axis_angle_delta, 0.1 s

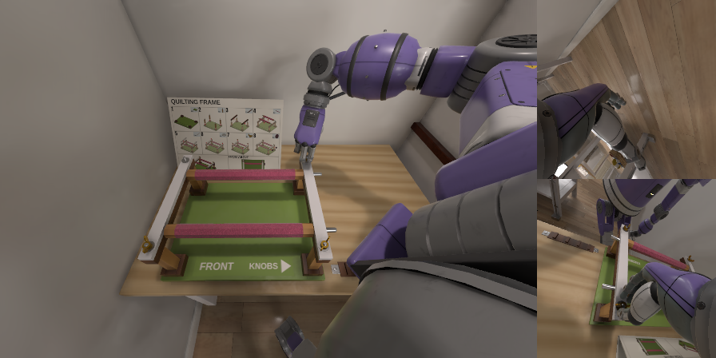R 374 -406 962, 9 -16 -98, -46 87 -18, 17, tips 15 30 124, 23 63 125, 6 63 125, -10 40 66. L -195 247 483, -65 -65 -40, 31 -70 64, 96, tips 15 12 123, 21 -106 124, 4 -106 125, -13 -107 122. Base. Head -40 50. Camera 139 -49 1327, 49 -42 -76, -64 -76 0

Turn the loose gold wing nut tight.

right position: -0.1 0.1 -0.7; rotation: 0.00 0.00 -1.00 21.5; gripper: 1.7; thumb: 0.0 0.0 0.0; middle: 0.0 0.0 0.0; ring: 0.0 0.0 0.0
left position: -0.1 0.0 0.0; rotation: 0.03 0.00 -1.00 0.1
base: 0.0 0.0 0.0
